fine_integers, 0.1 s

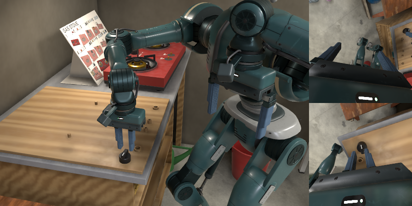R 456 1 68, 0 1 -100, 71 -70 -1, 25. L 315 272 269, 0 0 -100, 22 -98 0, 110. Base. Camera 699 643 586, -41 -78 -48, -89 46 0
45642,76,6817,-28925,-12069,15,2494,31532,27205,26878,31202,3408,-9,11000,0,0,0

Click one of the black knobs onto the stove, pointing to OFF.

45882,-105,6018,-28977,-11943,15,2494,31533,27207,26877,31201,3410,-11,11000,2,1,0
